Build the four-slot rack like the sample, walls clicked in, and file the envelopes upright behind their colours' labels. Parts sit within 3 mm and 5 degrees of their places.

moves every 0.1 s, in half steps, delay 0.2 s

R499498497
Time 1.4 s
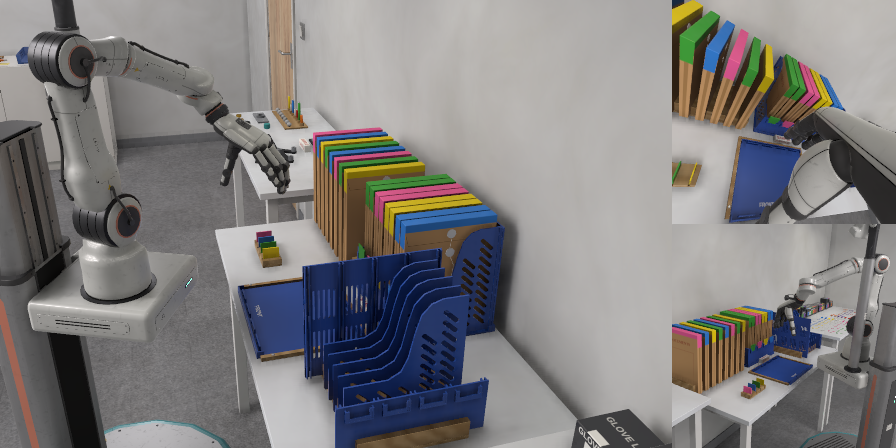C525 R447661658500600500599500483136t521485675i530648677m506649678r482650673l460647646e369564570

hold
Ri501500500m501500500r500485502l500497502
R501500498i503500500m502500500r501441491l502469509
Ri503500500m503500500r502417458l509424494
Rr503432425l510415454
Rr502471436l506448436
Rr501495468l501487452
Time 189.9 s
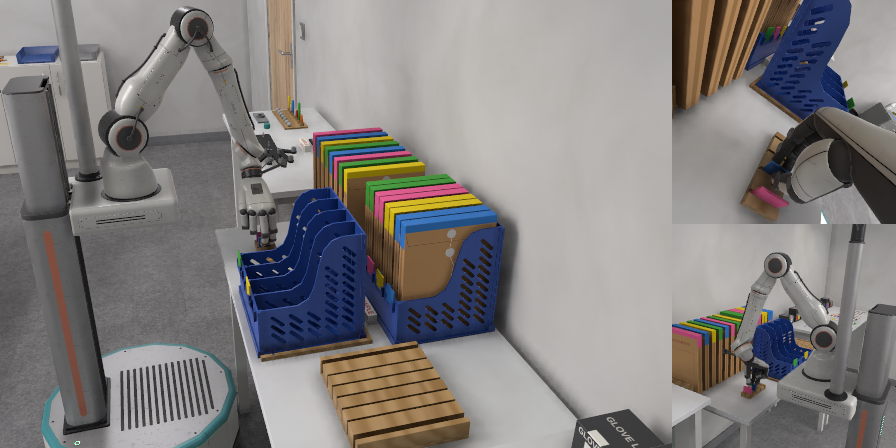C525 R447730712501600500528499404007t521552677i534582678m509580678r486557594l470556584e400569723

Rt500499500i500495500m500500499
Rt500502499i500497500m500498499
Rt500509498i499499499m499496498r500500499l500500499
Rt501514496i499498498m499493497r500500496l500500496
Rt501517494i498495497m499492496l501501496
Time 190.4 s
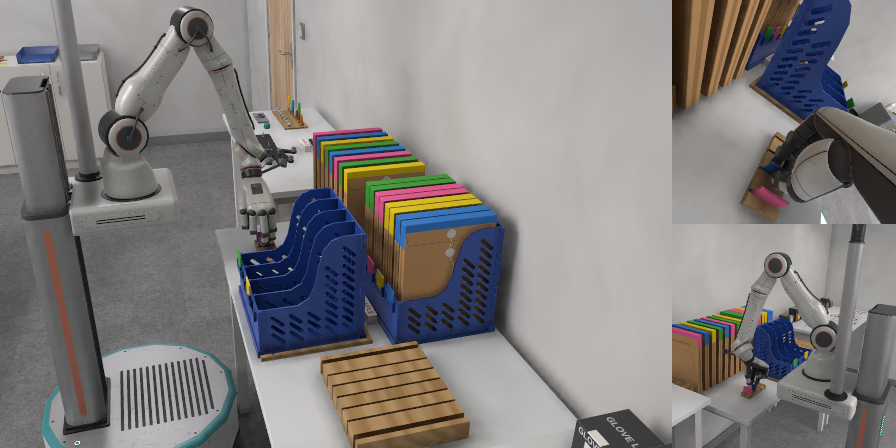C525 R447730712501600500528499404002t521552677i534575678m509576678r486557594l470556584e399569723

Rt502516495r500500496l501501496
Rm499491496r500500496l501501497
Rr500500496l501501497
Rr500501496l500501497
R499498497r499501496l500501497
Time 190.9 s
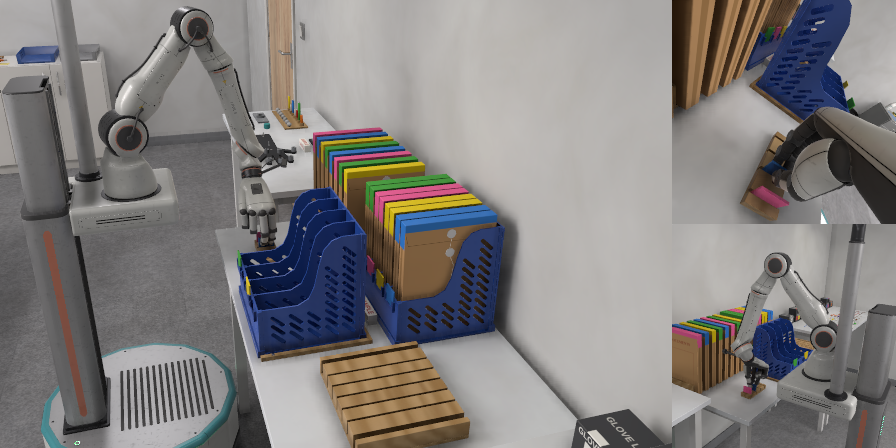C525 R447730712501600500528499404000t521555676i533576677m509575678r486557588l470557579e400569723

R500490496500502500500
R498480493500504500500t501515495r499501496l500501497
R500466483500508500500
R502454471500514500500
R503444454501520503500r500502498
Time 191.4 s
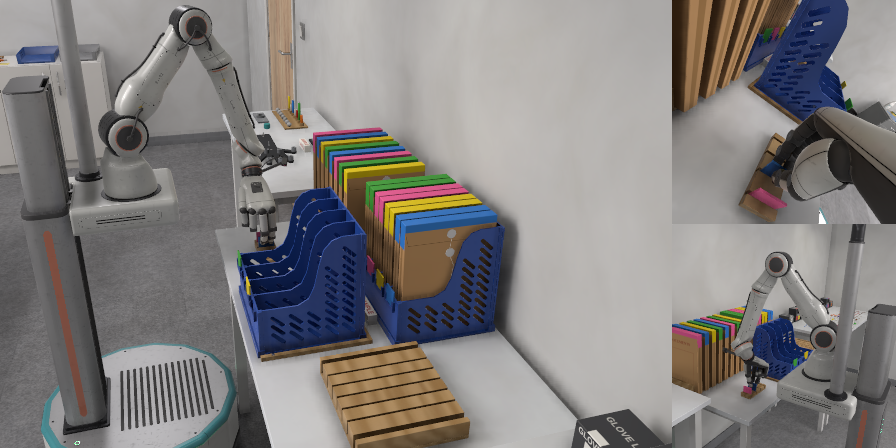C525 R447728712501600500527499404000t521555676i533576677m509575679r486558582l469558574e398568722

R501438441501524503500
R503440424500530500500
R505446414500532500500
R508454407499534502500
R506462406499534502500
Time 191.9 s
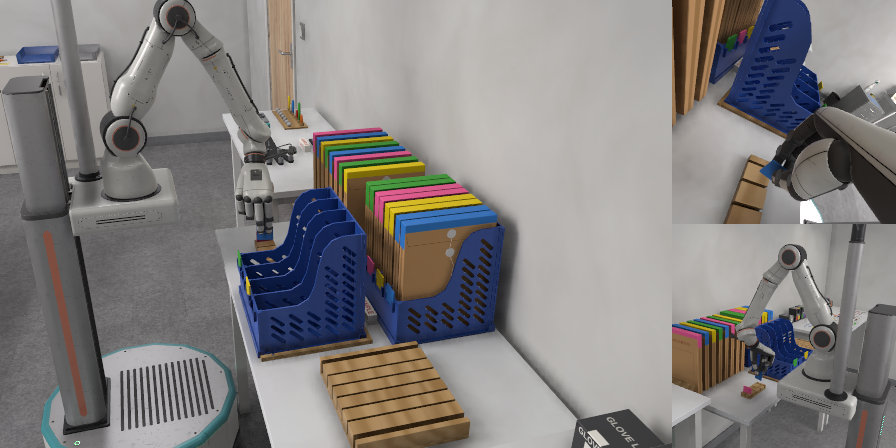C525 R447713698500600501507501400000t521555676i533576677m508575678r486560580l469559573e390560710

R505466408499532502500
R504466410497528501500
R504464412497528501500
R504462412497528501500
R501464406497530501500
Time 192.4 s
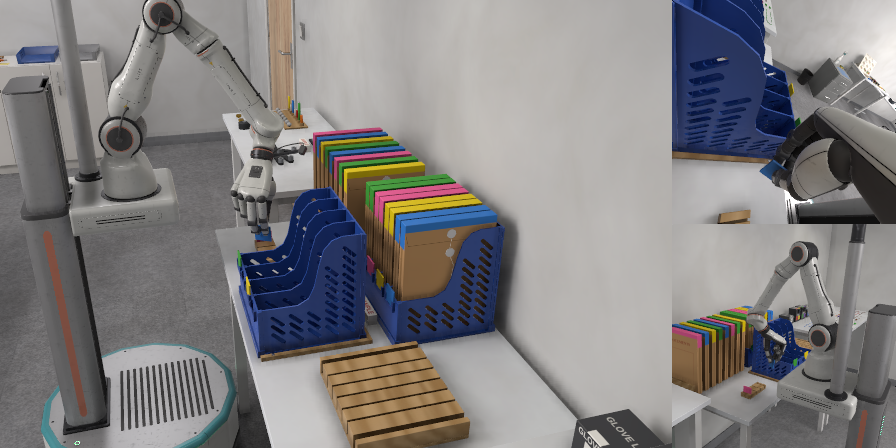C525 R449702673499600502477502403000t521555676i533576677m508575678r486560580l469559573e387557698

R501468402499532502500
R502478398499532504500
R502488398497532503500
R501494402497530501500
R500496404499530502500
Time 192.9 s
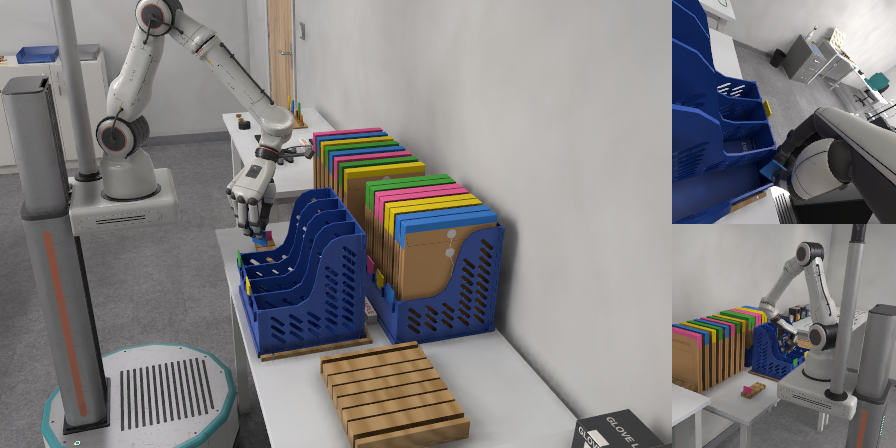C525 R449693647498600504450502414000t521555676i533576677m508575678r486560580l469559573e388557688

R499494406499530504500
R498490403499528504500
R495488400499530502500
R494488397499532502500
R494494397499532502500
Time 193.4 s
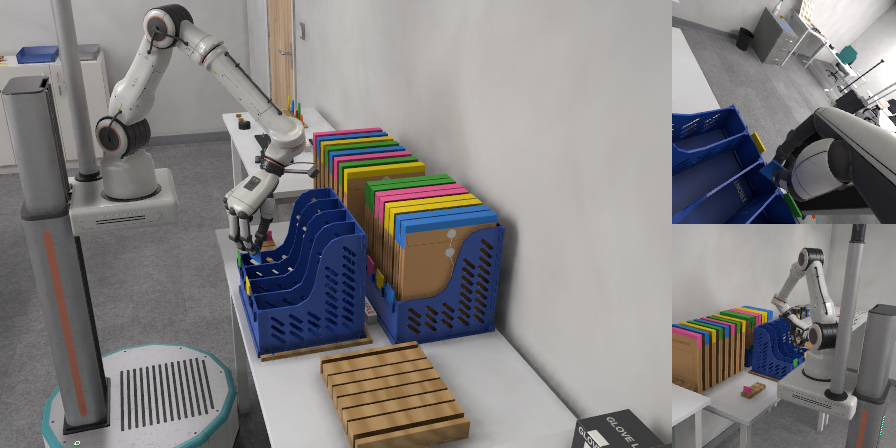C525 R449691620497600506427501431000t521555676i533576677m508575678r486560580l469559573e396563675

R495504402499534502500
R498520416499530502500
R499530429499526502500
R500534451500520500500
R501532468498514499500
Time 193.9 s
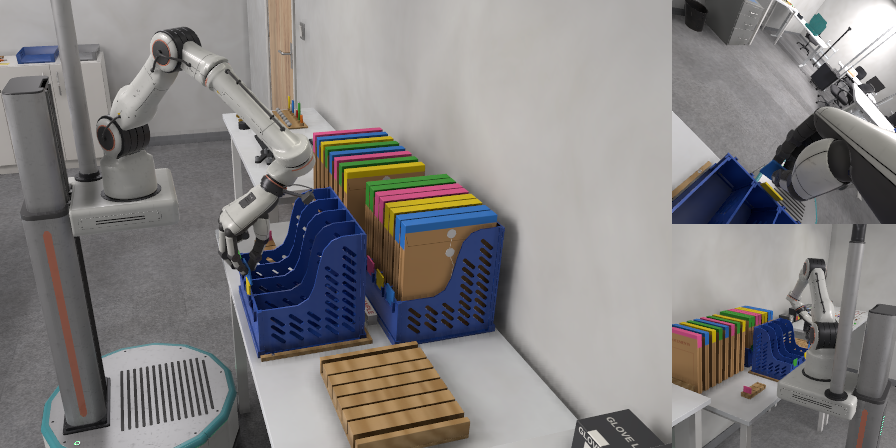C525 R448691593497600508410500457000t521555676i533576677m508575678r486560580l469559573e403576658

R502524484
R502516494498502499500
R500506500
R497502501
hold
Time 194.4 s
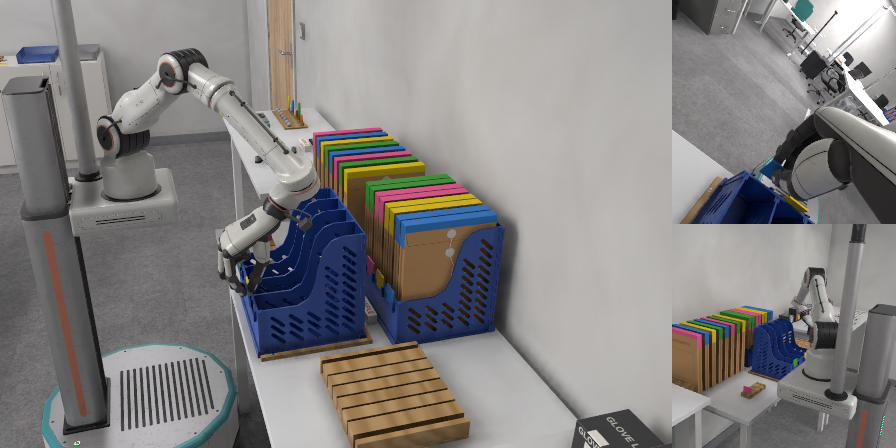C525 R449699585497600509405500468000t521555676i533576677m508575678r486560580l469559573e408586650

hold
Rt500514495r500501499
hold
R498498506
hold
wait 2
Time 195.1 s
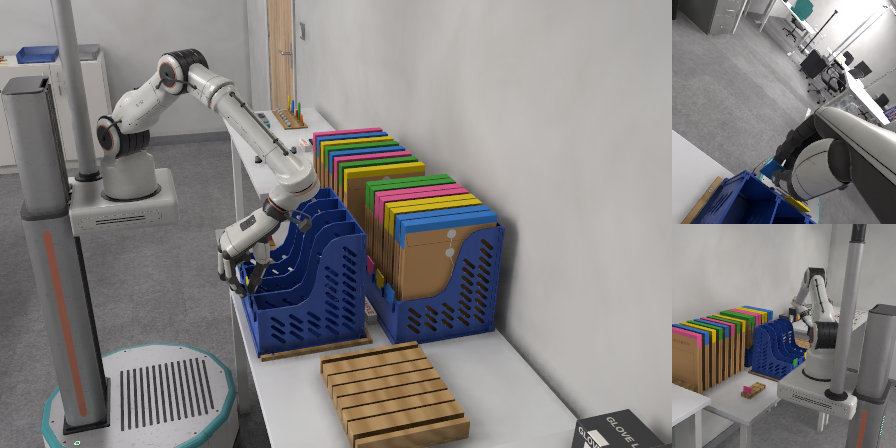C525 R448700585497600508405500468000t521555676i533576677m508575678r486561579l469559573e408585650

R502500501500496500500
R504500500502492501500
R504502500502492501500
R506502500500492500500
R507502503
